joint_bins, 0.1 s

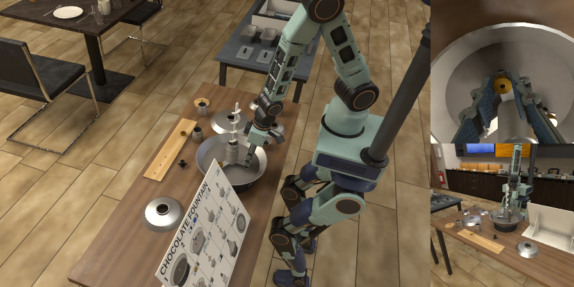R joints -33 29 -8 144 -16 0 41, 324 123 831, 15 1 -99, -1 100 0, 26. Torso joints 375. Base. Camera 166 1033 1777, 22 -69 -69, -94 -34 4

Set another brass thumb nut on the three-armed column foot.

128 127 128 128 128 128 128 73 128 128 128 128
